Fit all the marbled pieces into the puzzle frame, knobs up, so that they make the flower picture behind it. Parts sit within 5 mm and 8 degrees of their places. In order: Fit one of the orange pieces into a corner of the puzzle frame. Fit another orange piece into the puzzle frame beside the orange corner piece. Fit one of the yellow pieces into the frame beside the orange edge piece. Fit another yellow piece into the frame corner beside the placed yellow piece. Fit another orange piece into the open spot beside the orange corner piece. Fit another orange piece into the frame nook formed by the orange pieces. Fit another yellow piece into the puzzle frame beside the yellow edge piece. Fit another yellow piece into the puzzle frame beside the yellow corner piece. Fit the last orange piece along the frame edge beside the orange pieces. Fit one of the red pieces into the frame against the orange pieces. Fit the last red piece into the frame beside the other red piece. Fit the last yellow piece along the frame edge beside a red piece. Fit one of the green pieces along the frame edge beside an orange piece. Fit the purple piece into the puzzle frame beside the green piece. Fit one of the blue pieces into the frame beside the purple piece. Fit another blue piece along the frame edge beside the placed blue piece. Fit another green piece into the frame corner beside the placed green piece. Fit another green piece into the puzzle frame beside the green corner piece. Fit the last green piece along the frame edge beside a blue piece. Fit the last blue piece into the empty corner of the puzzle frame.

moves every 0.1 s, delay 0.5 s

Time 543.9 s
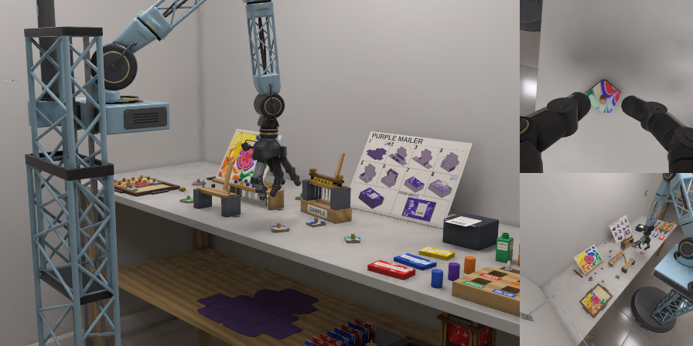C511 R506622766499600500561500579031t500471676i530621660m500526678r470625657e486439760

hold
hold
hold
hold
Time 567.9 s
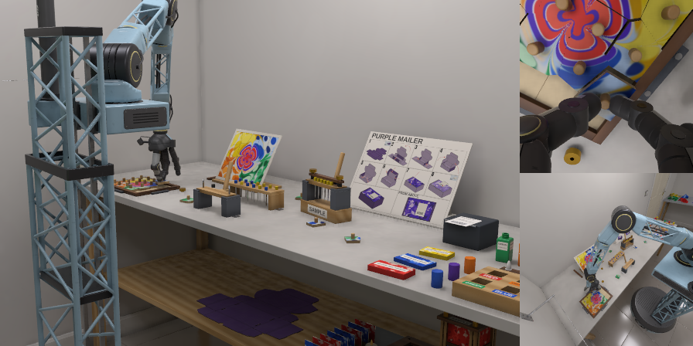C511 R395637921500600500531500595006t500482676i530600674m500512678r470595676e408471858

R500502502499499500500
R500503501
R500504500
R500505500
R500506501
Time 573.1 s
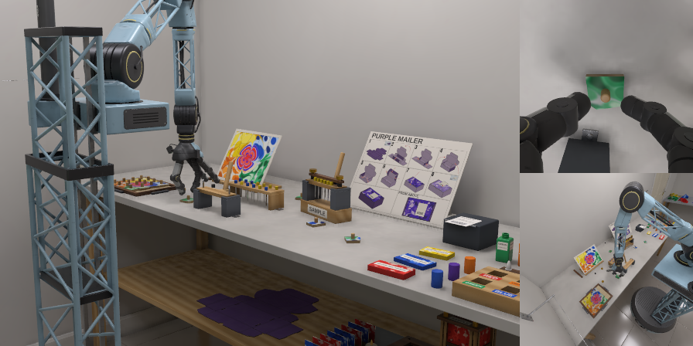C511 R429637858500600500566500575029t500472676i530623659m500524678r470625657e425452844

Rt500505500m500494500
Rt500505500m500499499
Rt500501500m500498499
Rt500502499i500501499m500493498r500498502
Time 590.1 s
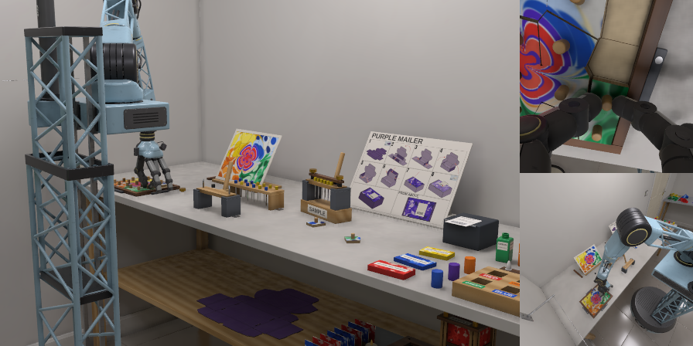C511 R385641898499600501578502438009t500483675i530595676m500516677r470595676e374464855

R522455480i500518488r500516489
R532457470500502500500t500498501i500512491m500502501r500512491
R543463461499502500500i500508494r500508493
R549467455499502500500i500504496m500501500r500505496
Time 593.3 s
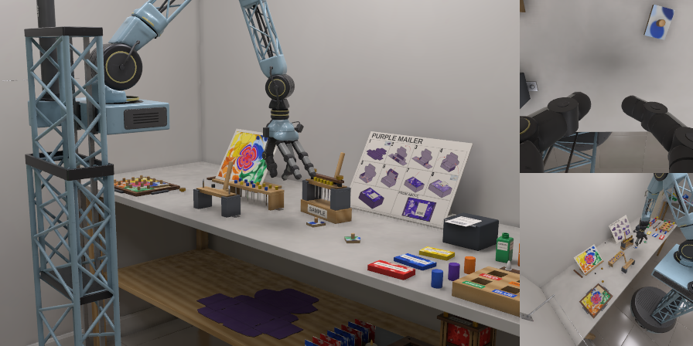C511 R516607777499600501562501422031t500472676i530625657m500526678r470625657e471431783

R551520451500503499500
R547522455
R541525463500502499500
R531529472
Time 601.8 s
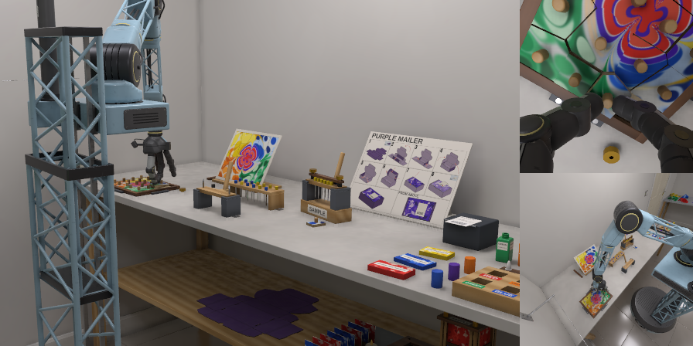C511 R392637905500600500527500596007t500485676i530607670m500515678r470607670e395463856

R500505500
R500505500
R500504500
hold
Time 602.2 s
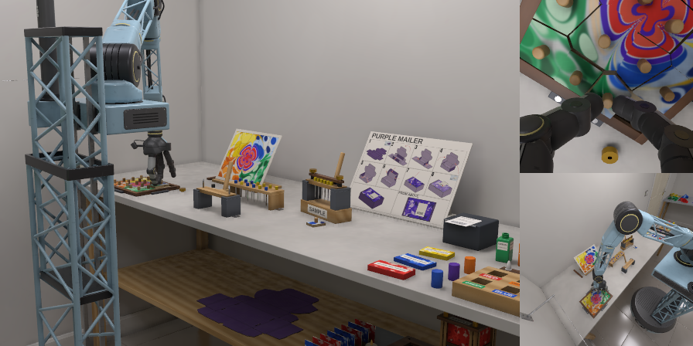C511 R393638905501600500524500597007t500485676i530607670m500515678r470607670e395464856

Ri500499500m500493498
R500500500t500504498i500497502m500491497r500497502
Ri500495503r500495503
Ri500495503m500492497r500494503
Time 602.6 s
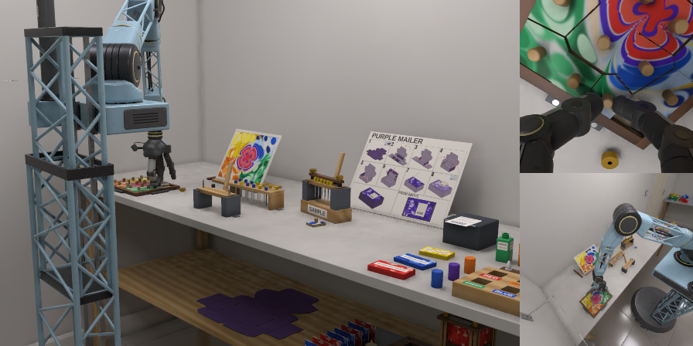C511 R393640905501600500524500597007t500485676i530607670m500515678r470607670e395465857

Ri500495502
Ri500497502r500497502
hold
Rt500503499m500495498
R500501499t500501500i500500499m500499500r500500499
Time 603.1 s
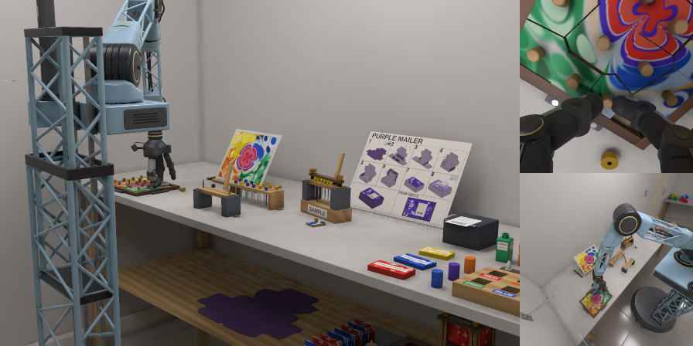C511 R393640905501600500524500597007t500485676i530605671m500515678r470605671e395466857

Rt500499500m500501500
R500500499i500501499r500501499
Rt500498500m500501500
R500499500t500498500m500501500
R500497500t500495500m500504500
R500492500t500491500i500510494m500508500r500511494
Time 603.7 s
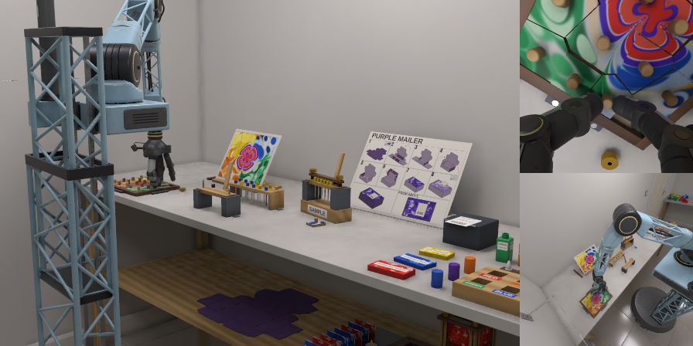C511 R392640905501600500524500597008t500485675i530600674m500516678r470600674e395466857

R502482498500499500500t500490500i500514491m500509500r500517490
R506468495500498500500t500492500i500515490m500506500r500518488
R514460489500497500500i500511492r500512491
R524462480499495499500i500508494r500507494
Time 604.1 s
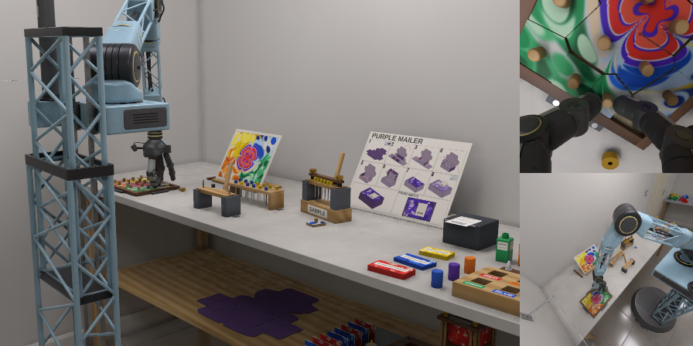C511 R392640905501600500524500597011t500483676i530601673m500517678r470601673e395465857

R535469470499493499500i500506496r500504496
R544473462499491499500i500505497
R551474457499490499500i500503498r500502498
R553475454499490499500
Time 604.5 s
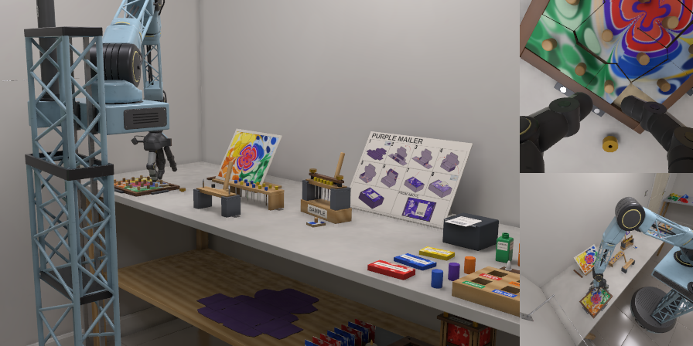C511 R394631904501600500522500598030t500473676i530615664m500526678r470618662e396460854

R553476454499489499500
R553477454499489499500
R554477454499489499500
R554479453499490499500
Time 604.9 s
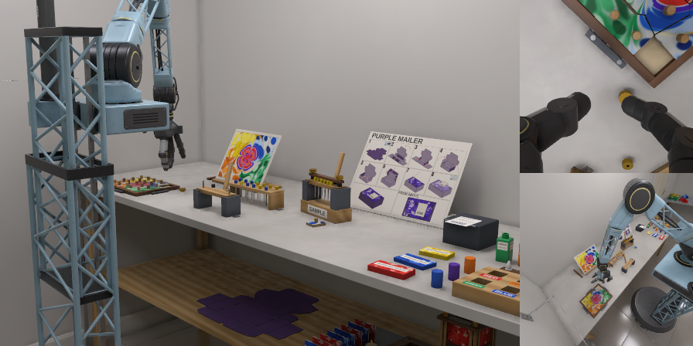C511 R409618891502600500512500599031t500471676i530624658m500526678r470623658e405445844

R553480454500490498500
R551482456500490498500
R549482458499490499500
R548484459499490499500
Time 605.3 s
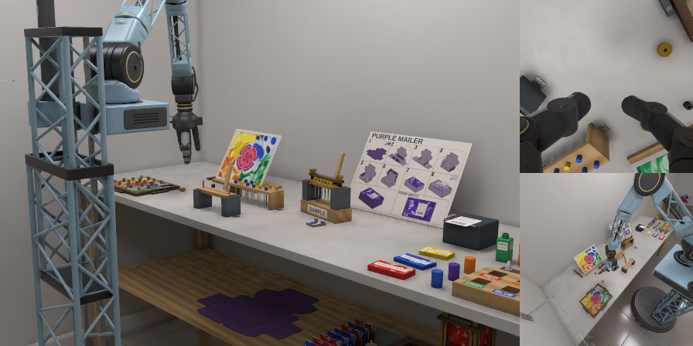C511 R430609873503600500496500600031t500471676i530624657m500526678r470624657e420433831

R547486459499491499500e519488465
R546490460500491499500e518491470
R545496460500491499500e523496470
R546499460500491499500e528499469
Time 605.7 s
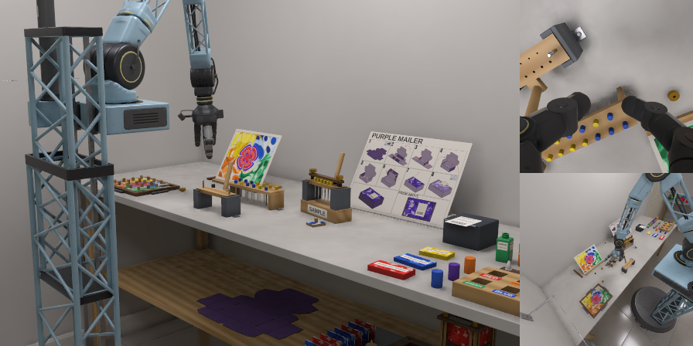C511 R451601855505600502481499598031t500471676i530624657m500526678r470624657e433425814

R546500460500491498500e527501468
R545500461500491498500e524502471
R545505461500491499500e526506471
R546509460500491499500e530509469
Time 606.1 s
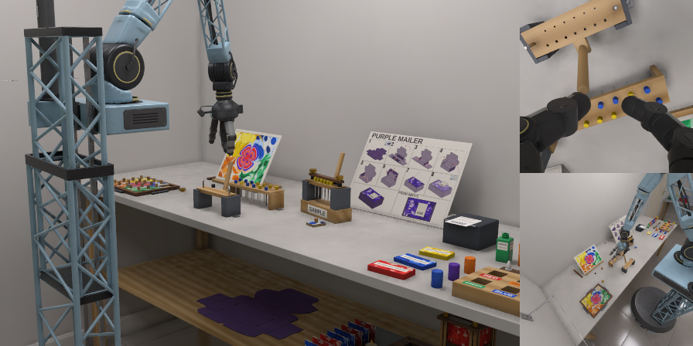C511 R470595838506600502468500595031t500471676i530624657m500526678r470624657e443420799

R548516457500490499500
R551521455500490498500
R553526454500490499500
R554527454501489499500
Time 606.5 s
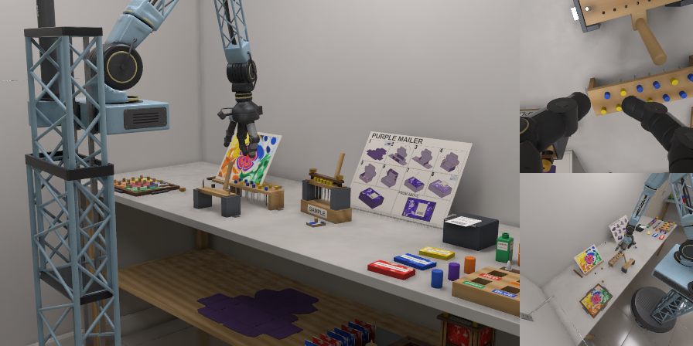C511 R487596825507600503457500590031t500471676i530624657m500526678r470624657e455420786

R553528453501489499500
R552529453501489498500
R548536457501490498500
R544544461501492498500
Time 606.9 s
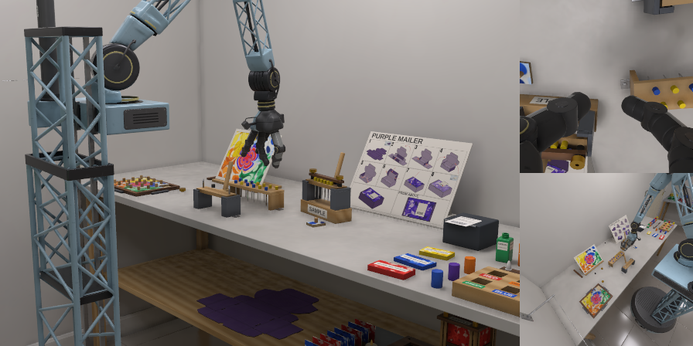C511 R509603806508600505443500582031t500471676i530625657m500526678r470624657e469426772

R534546470501494499500
R524541480500495499500
R512530490
R505519497
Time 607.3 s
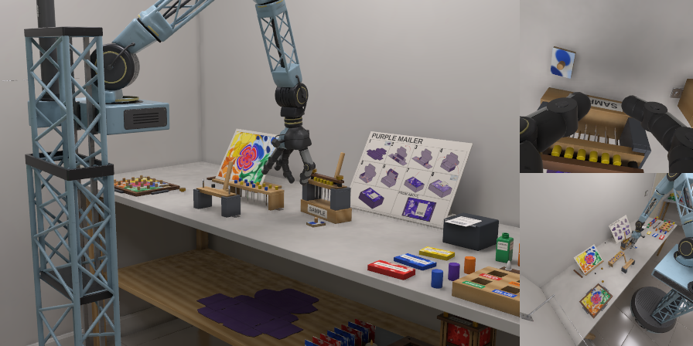C511 R531615787507599507431500572031t500471676i530625657m500526678r470624657e487439753

R501509500
R499503500500500499500
R499500500
hold
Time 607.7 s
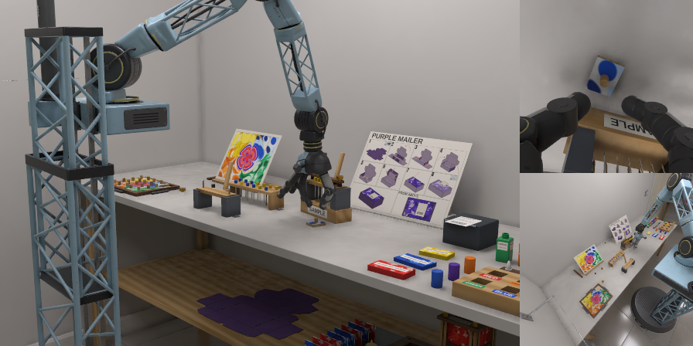C511 R544632776507599509425499566031t500471676i530624657m500526678r470624657e499457739

hold
R499502502t500502500m500497500
R498505503t500504500m500494500
R498510503t500504500
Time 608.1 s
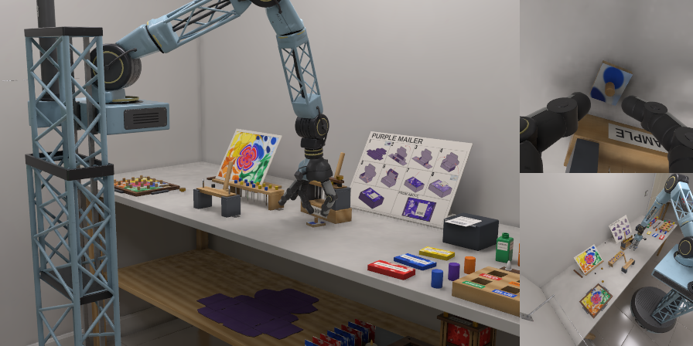C511 R544636776508599509425500566031t500471676i530624657m500526678r470624657e502461740

R499514501t500504500m500494500
R499513500t500504501m500494500
R499509500t500504501m500494500
R500504500t500505500m500494500
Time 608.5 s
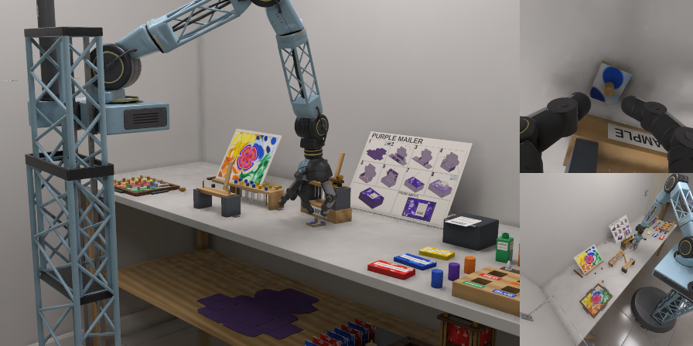C511 R544636776508599509425500566029t500472676i530624657m500525678r470624657e502461741

Rt500506500m500494500
Rt500506500m500494500
Rt500501500m500499500
Rt500503498i500499500m500494497r500499501
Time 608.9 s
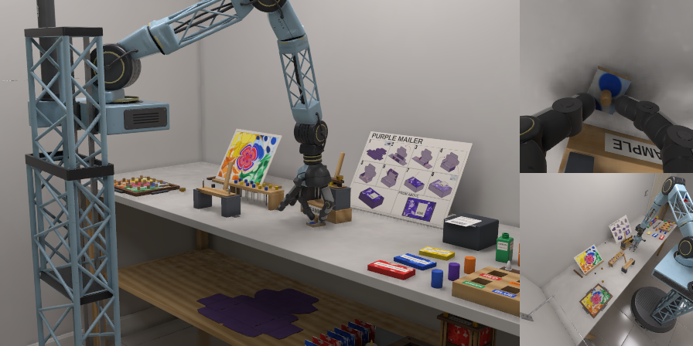C511 R543641777508599509425500566017t500477676i530624657m500518678r470624657e504465743

R500500500t500506497i500496503m500490495r500495505
R500494500t500508496i500493506m500487494r500493506
R499486501500501500500i500492506m500489495r500493506
R494471506500504500500i500492506m500489495r500492506
R487460513500507500500i500492506r500492506
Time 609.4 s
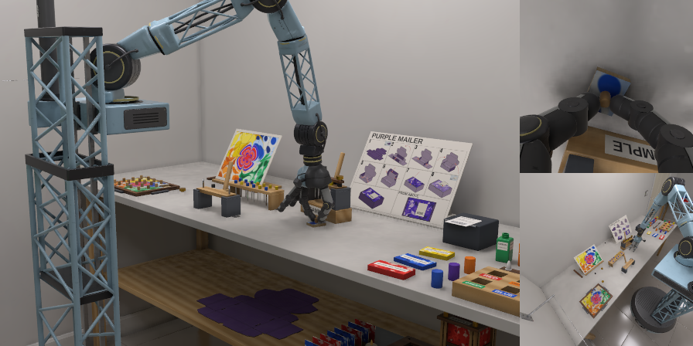C511 R543641777508599509425500566008t500481677i530624657m500513679r470624657e504465744

R477454524500513500500i500492505r500492506
R468457532500518500500i500492505m500489496r500492505
R464465536500521500500i500492505r500493505
R464473536500521500500i500492505r500494503e469469546
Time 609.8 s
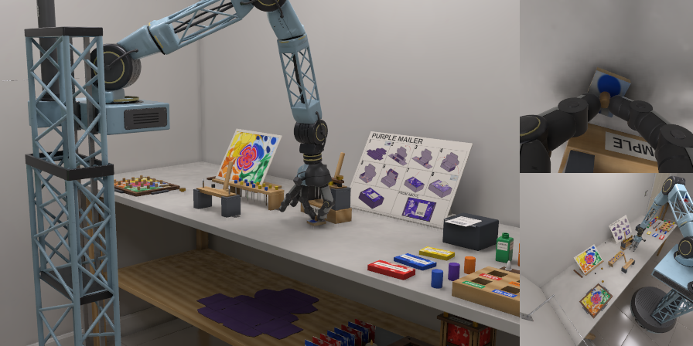C511 R543639777508599509425500566006t500482675i530618663m500512678r470618662e503463743

R465478535500521501500i500492504e471475540
R463478536500522501500i500494503r500499500e470477537
R461477539500523501500i500495502r500496502e467477537
R459477541500523500500i500496502r500495503e465478534
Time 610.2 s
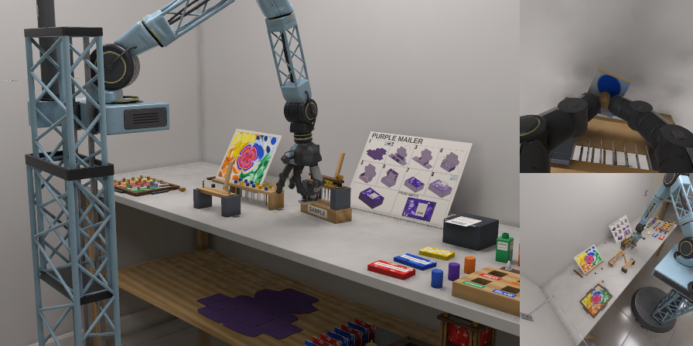C511 R535622785510599507437500578006t500482675i530608669m500512678r470609669e493447753

R459477541500524500500e465480530
R459478539500524501500
R459479540500524501500
R459480540500524500500
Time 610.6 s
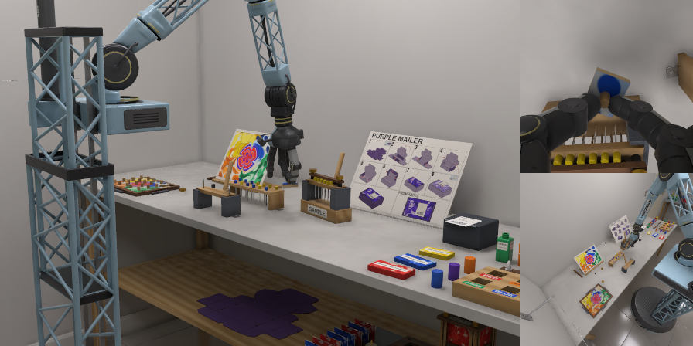C511 R520612799512599504464500593006t500482675i530598675m500512678r470603673e479435771

R459480542500524500500
R457479542500525501500
R457482543500526501500
R457490542500525501500
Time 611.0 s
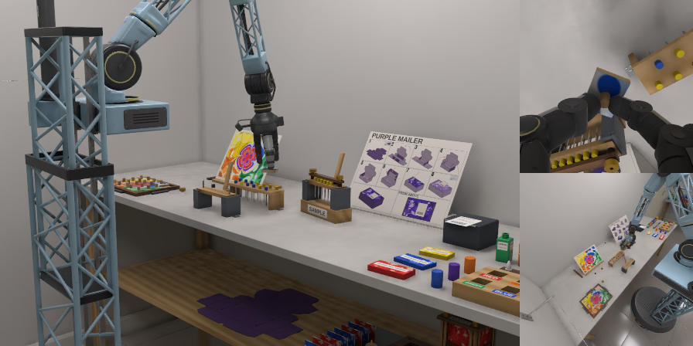C511 R504603815513599500496500600006t500482675i530595676m500512678r470598675e464426785

R457498543500525500500
R457506542500525500500
R457511543500525500500
R455516545501526501500
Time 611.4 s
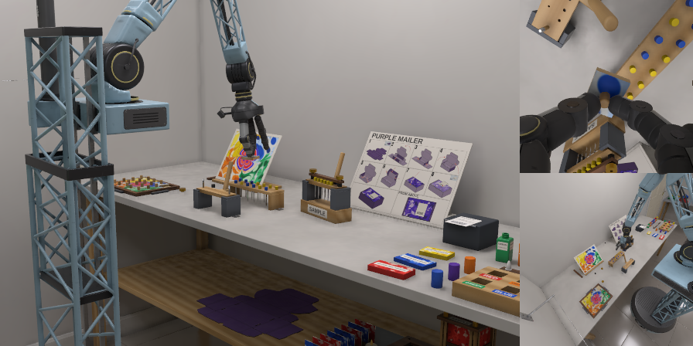C511 R487594831512599496531500595006t500482675i530595677m500512678r470598676e447420797

R452518547501528501500
R450519548501529500500e472522539
R449520549500529500500e470524538
R450521550500530500500e469526537
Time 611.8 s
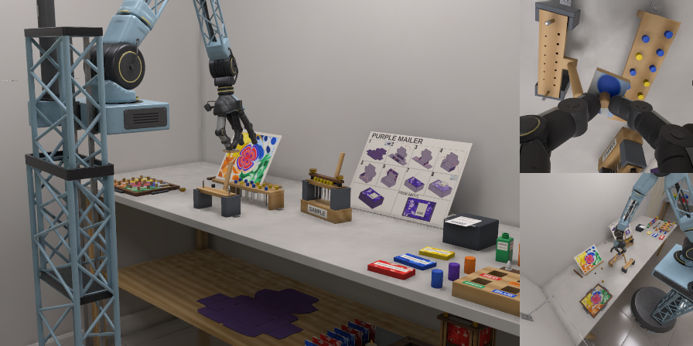C511 R471592846510599492559500581006t500482675i530595677m500512678r470598676e433421809

R450522549501530500500e468528535
R450522549501530500500
R449523549501529500500
R450525549501529501500
